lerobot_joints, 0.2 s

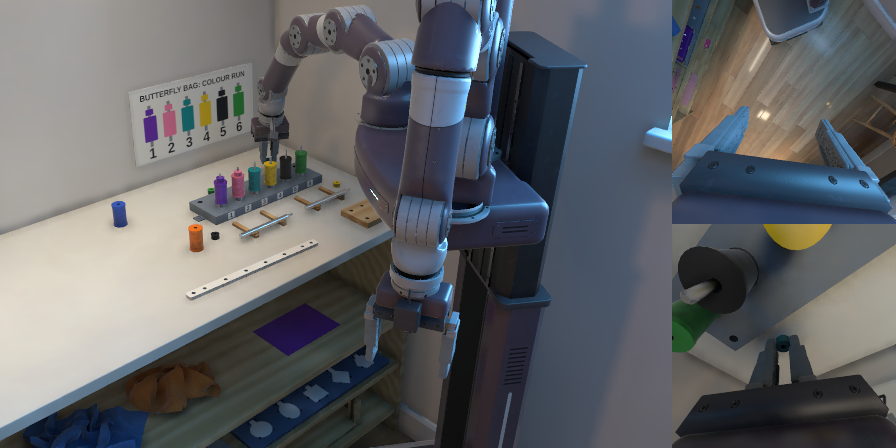R joints 70 76 19 46 -6 27 17, 240 -718 858, 3 -22 -97, 99 14 0, 19. L joints 60 9 34 125 0 12 -1, 182 401 1039, 0 -1 -100, -87 50 0, 94. Torso joints 848. Base. Camera 471 1184 1704, -19 -85 -48, -98 20 4
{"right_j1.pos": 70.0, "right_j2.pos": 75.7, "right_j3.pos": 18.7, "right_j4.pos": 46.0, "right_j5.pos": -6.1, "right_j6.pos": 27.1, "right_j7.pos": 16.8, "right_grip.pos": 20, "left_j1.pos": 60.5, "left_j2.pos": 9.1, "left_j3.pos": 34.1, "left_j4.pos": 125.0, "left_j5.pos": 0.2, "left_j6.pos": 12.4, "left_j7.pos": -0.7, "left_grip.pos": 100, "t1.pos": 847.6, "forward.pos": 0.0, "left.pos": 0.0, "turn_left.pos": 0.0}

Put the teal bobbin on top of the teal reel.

{"right_j1.pos": 67.7, "right_j2.pos": 61.6, "right_j3.pos": 25.9, "right_j4.pos": 58.8, "right_j5.pos": -4.1, "right_j6.pos": 21.6, "right_j7.pos": 11.7, "right_grip.pos": 13, "left_j1.pos": 60.5, "left_j2.pos": 9.0, "left_j3.pos": 34.1, "left_j4.pos": 125.0, "left_j5.pos": 0.3, "left_j6.pos": 12.4, "left_j7.pos": -0.8, "left_grip.pos": 100, "t1.pos": 847.5, "forward.pos": 0.0, "left.pos": 0.1, "turn_left.pos": 0.0}
